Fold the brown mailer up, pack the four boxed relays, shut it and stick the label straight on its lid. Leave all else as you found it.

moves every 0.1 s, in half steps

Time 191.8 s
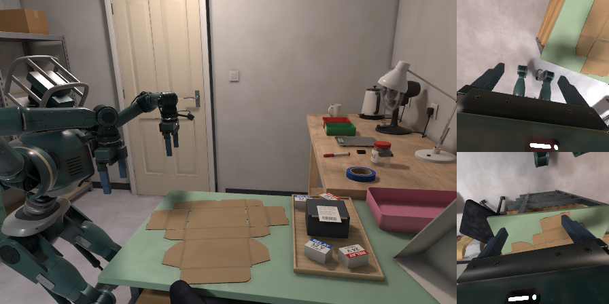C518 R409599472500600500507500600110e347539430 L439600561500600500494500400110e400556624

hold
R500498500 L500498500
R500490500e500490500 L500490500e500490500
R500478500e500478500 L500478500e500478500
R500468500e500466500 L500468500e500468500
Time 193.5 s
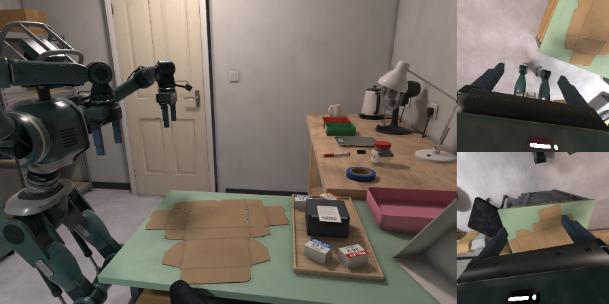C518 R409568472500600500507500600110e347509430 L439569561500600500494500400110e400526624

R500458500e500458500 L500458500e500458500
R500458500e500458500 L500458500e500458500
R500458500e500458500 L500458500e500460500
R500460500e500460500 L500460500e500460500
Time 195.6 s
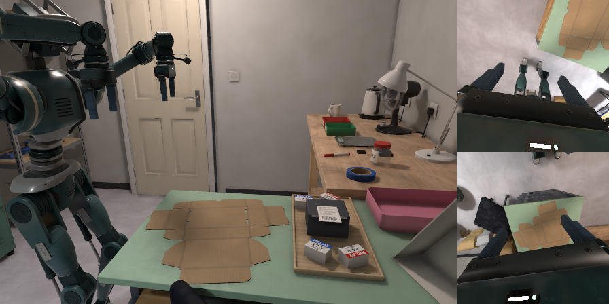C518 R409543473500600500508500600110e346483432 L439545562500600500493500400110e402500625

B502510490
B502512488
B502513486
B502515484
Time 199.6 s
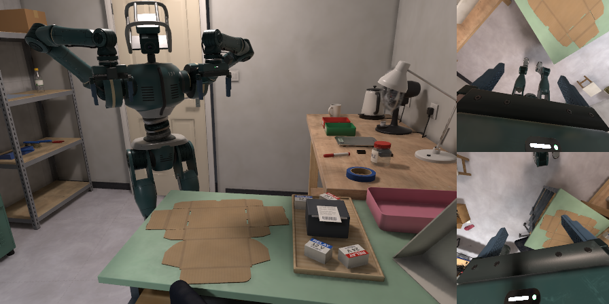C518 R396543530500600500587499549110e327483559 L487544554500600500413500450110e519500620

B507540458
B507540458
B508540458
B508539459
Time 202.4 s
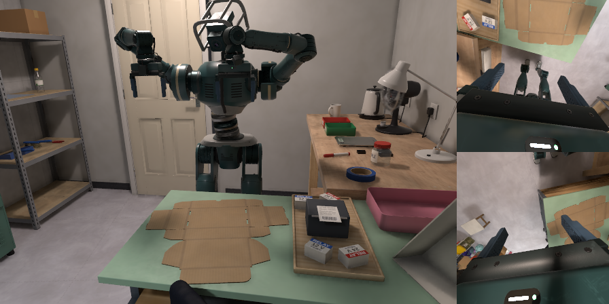C518 R420543563500600500599500484110e383483629 L506544525500600500401500515110e572500558

B502512488
B501510489
B501509490
B501507492
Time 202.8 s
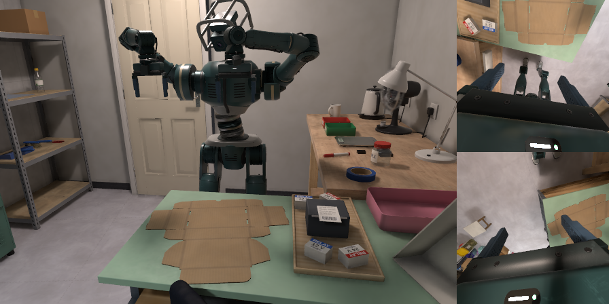C518 R421543564500600500598500481110e387483631 L506544524500600500402500518110e573500554

B501506494
B501504496
B501503498
hold
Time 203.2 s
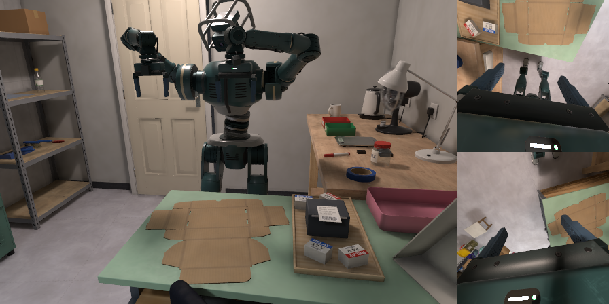C518 R422543565500600500598500480110e389483632 L506544523500600500402500519110e574500553

hold
hold
hold
Re509490503
Re520478508
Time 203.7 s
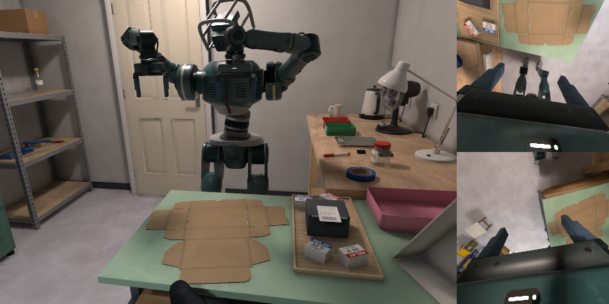C518 R422543564500600500598500480110e390483632 L506544523500600500402500519110e574500553

R502498499499502498460e521478510 L497500499501498502460
R500490486491528480460e484512516 L458502507514478527460
R499480467482562456460e454544529 L410502514532454558460
R490472454479582442460 L402488506547438572460
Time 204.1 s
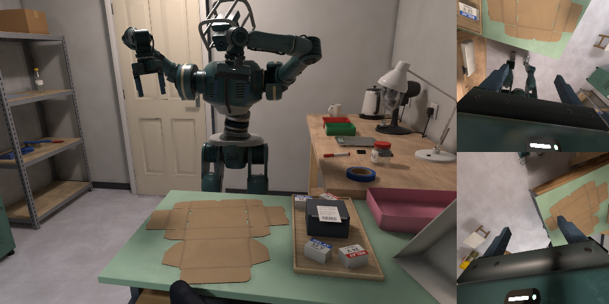C518 R422541561515599492590483459090e387484636 L497545525479597509402479502090e575504551

R485464450482584435460 L423468494554434572460
R482454449485582433460 L443448481561432567460
R472450449488580430460 L448436467568434563460e534548496
R459448448492576425460 L453428452572436559460
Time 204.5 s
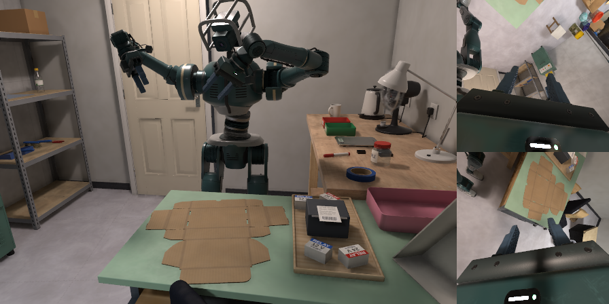C518 R418532550546580461532444423054e379496645 L483535521429566523435450442054e583516549

R448448449496572420460 L458426439576438554460
R438448453499570418460 L469428427580440552460
R431450456501566417463 L482432413581442551464
R421454460503560413500 L495442401584446549500
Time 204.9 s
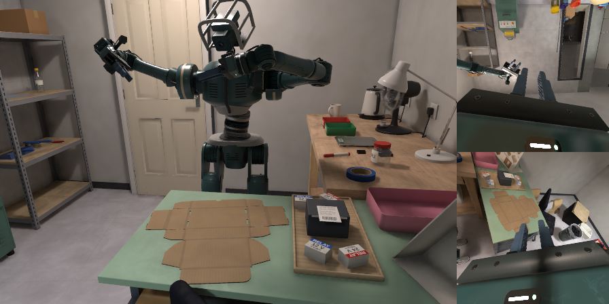C518 R405521540557546432456447428018e373510651 L476520506403522510486483402018e585525548

R411460462504556410500 L506452392587450549500
R403470465504552407500 L514470386587452549500
R398478468505548405500e491554511 L522484380587452549500
R396490472505544402500e493552507 L528504379587454549500
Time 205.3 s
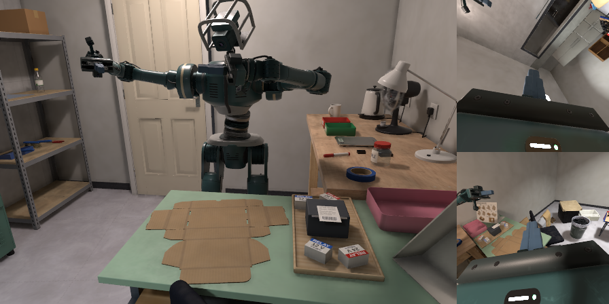C518 R384514532545512412411499454000e370523654 L479513481403490476516548414000e584532547

R393502474505540402500e493562500 L530522382587454549500
R394518476504536400500e493580490 L529544388588454551500
R395532478503534398500 L530564395587454552500
R399546477503530398500 L537584406585454553500
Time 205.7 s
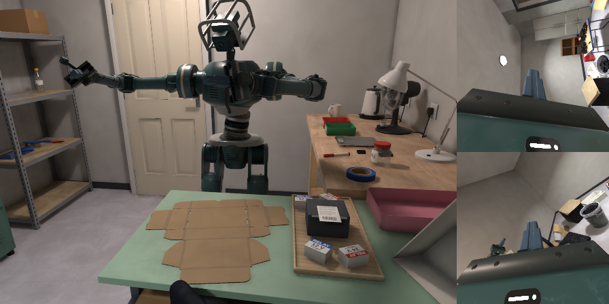C518 R362518527518489402426564479000e368537653 L485521457424486437509594468000e579538545

R404560476503528398500 L547602417585454553500
R413572475502526397500 L559620430585452553500e473556499
R424588474501524395500 L569632445581450551500e478558503
R439600472501524395500 L577644464577450549500e487552506
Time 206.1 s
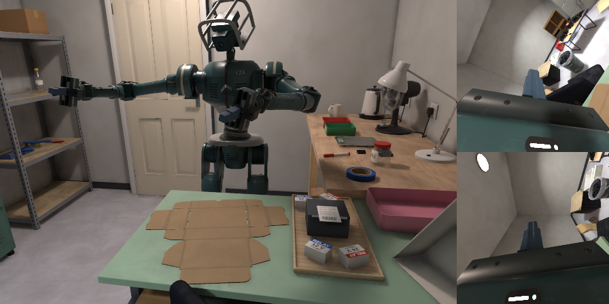C518 R343533522489488401490599489000e369547649 L498546442453510413471592526000e573549545

R451612468501524395500 L581648480574448548500
R469620466502524397500 L580650500572448545500
R487630463503524396500 L576650516572448541500
R509638460503526396500 L572650533570446539500
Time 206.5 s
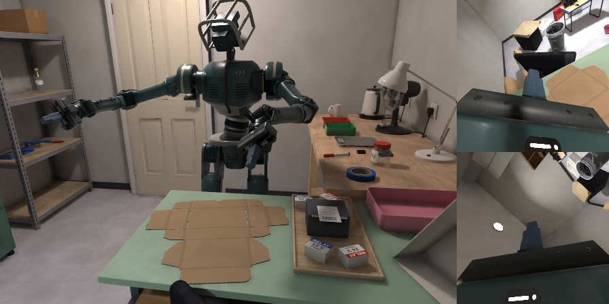C518 R336559515468506405561578485000e371557640 L515578441477547415430553548000e572559547

R529642458505526397500 L567648551569444537500e500530510
R551640458507528401500 L562644569569442533500e501528512
R569636460511528403500 L558638584571442529500e499528513
R588628462515530409500 L548630601571440526500
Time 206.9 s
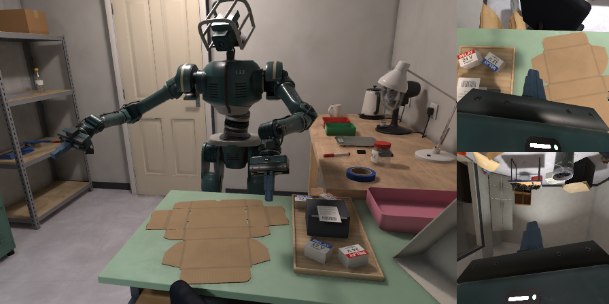C518 R347589506465537414594518470000e379572627 L528609455492582443405511528000e572566550

R601618467519532414500 L542620610571440522500
R616608474522532422500 L526576580548460513500
R625596480525534427500 L508528533
R633584489530536434500e562528435 L501502504503498501500
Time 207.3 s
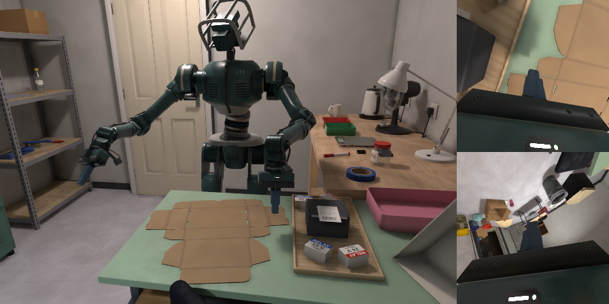C518 R371612500477567429579471446000e392584613 L534626471496596472400495499000e572571552

R639574494533536438500
R643564503537538445500
R649552512541540450500
R651536525545542459500
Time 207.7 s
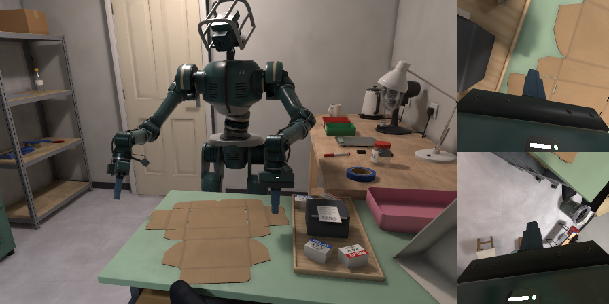C518 R402626500493589455545462419000e407587599 L534626471496596472400495499000e572570552

R651524537551546468500
R648506546553548478500e574484442
R639492555555548489500e574476445
R593490543541534496500e554482463
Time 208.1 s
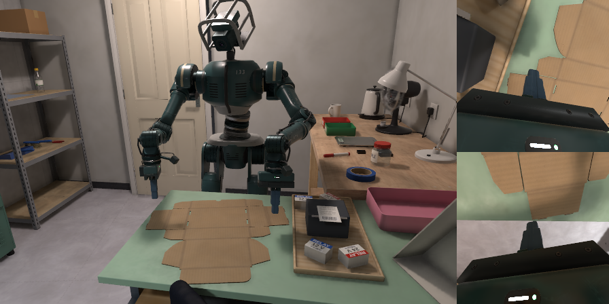C518 R433627509500600492508492401000e424585587 L534626471496596472400495500000e572570552

R537496518
hold
R497500499
R498500501500500500500
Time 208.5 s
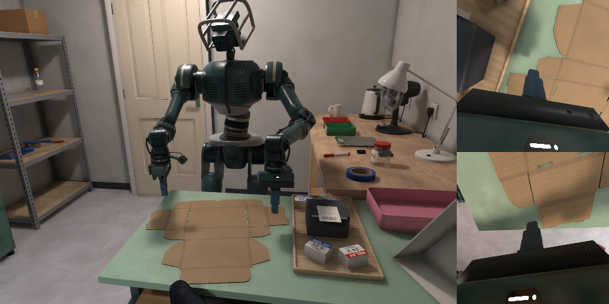C518 R438627512500600500502500400000e427584585 L534626471496596472400495500000e572571552

R500500500
hold
hold
hold
R504546499 L502548499496500501500
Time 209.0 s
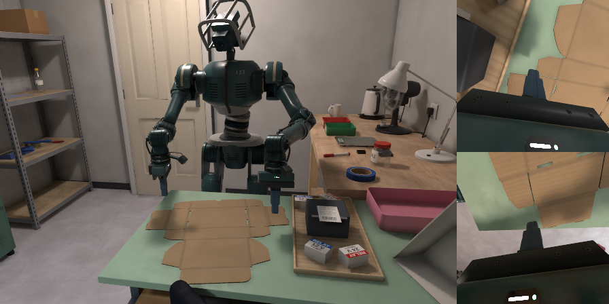C518 R438627512500600500502500400000e427584585 L534626471496596472400495500000e572571552

R508588502499502498500 L502590496494500502500
R507584503 L500584500494500502500
R503548501 L500546500
R501518502 L500518500
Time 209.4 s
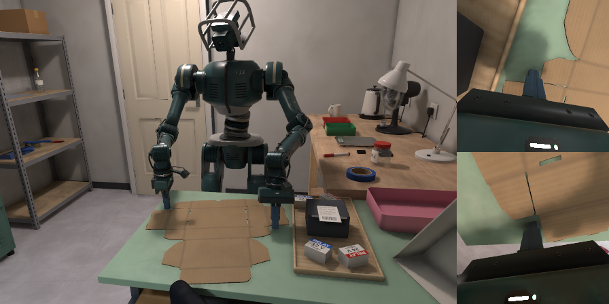C518 R439640512500600499501499400000e429587586 L534640470495595468400494500000e569576554

R501514502 L500514500500500500500
hold
hold
R501510502 L499510503
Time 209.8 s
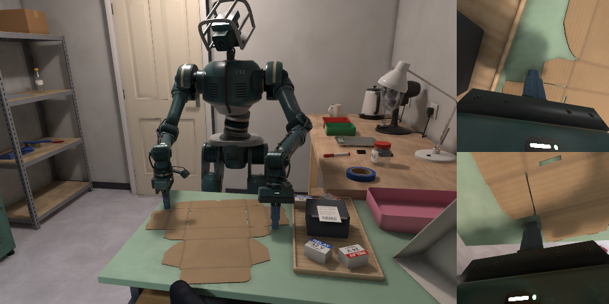C518 R439640512500600499501499400000e429587586 L534640470495594467400494500000e569576554

R503504505500500500500 L498506508
R511504524500502500500 L490504528512504499500
R520504547502506499500 L482506551522506497500
R517504571503508498500 L481506561528508495500
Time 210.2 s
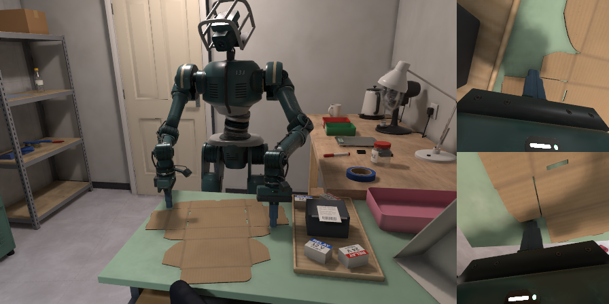C518 R441640516500600499499499400000e429591590 L533640475495596474400496502000e570576555

R510504585502510499500 L484506562528510495500e498496497
R509506591502510499500 L484506562528512495500
R510506592502510499500e481542574 L485506563527512496500
R510506595504512499500 L485506563522510497500
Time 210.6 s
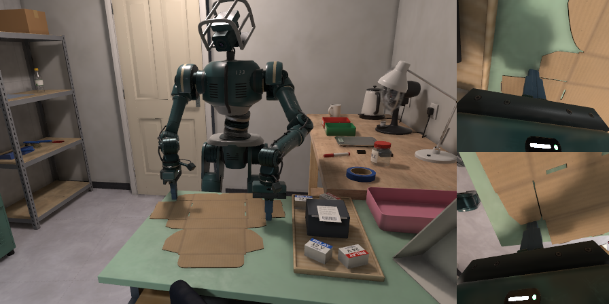C518 R443640533500600498491498400000e425601606 L531640487499600492400499509000e570576555

R510506595504512499500 L485504563518510498500
R510506595504510499500 L485504563512512499500
R511506594504510499500 L485504563506512501500
R511506594504510499500 L485502566503510501500
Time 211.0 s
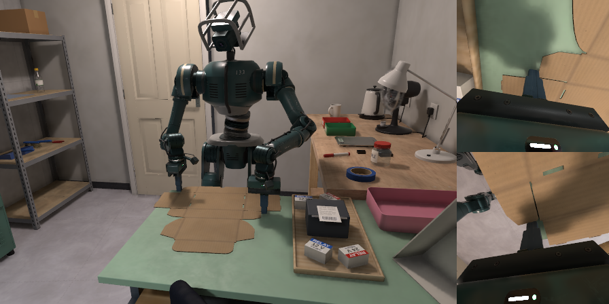C518 R445640552500600499483499401000e423607621 L528641499500600499401500517000e575579558

R512506589502510499500 L485502563503510501500
R509502555 L490502541
R503494522 L494498516
R497470509e482494495 L502474496
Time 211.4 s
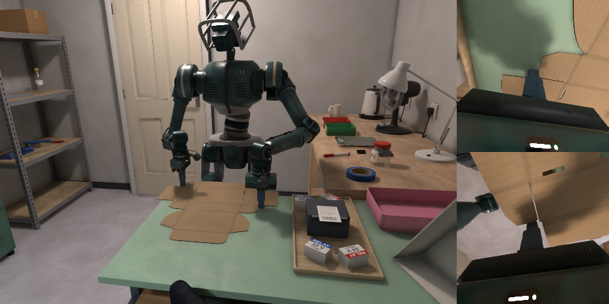C518 R446641565500600499479499402000e423610632 L527641508500600499402501521000e579582561

R491444508501500497500e441474478 L505444489501496502500
R493430490501502487500e434466460 L490430510498478504500
R498436462501502473540e455468453 L464438537497458507540
R491464434498502451540e456470465 L450466551497442507500
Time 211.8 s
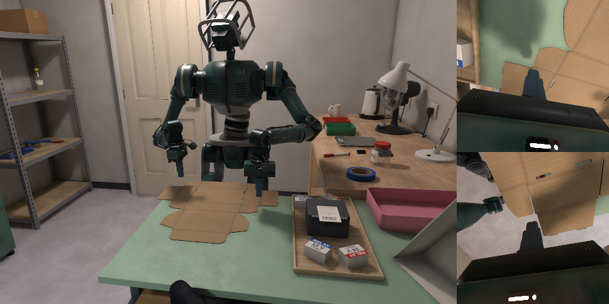C518 R445628562510600499478501402003e413604625 L524628511498600498400498506002e581580560

R477490414496502435540e450468476 L444490553496430508500
R467500406495506426540e470476474 L441502555494426509500
R464498406492506425540 L443502554494426509500
R467498413493504430540 L450504551495432511500e477534526
